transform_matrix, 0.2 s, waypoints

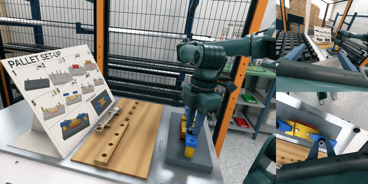R 376 -233 100, 0 -1 -100, 11 99 -1, 24. L 438 278 287, 31 -95 -7, -95 -31 3, 110. Base. Camera 751 78 376, -46 -81 -37, -88 46 8
right matrix: -0.993 0.114 0.005 0.376 0.114 0.993 -0.007 -0.233 -0.006 -0.007 -1.000 0.100; gripper: 0.024
left matrix: 0.048 -0.949 0.311 0.438 -0.058 -0.313 -0.948 0.278 0.997 0.027 -0.070 0.287; gripper: 0.110
base: 0.000 0.000 0.000

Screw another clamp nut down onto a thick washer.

right matrix: -0.958 -0.287 0.003 0.377 -0.287 0.958 -0.008 -0.233 -0.001 -0.009 -1.000 0.100
left matrix: 0.048 -0.949 0.311 0.439 -0.058 -0.313 -0.948 0.278 0.997 0.027 -0.070 0.287
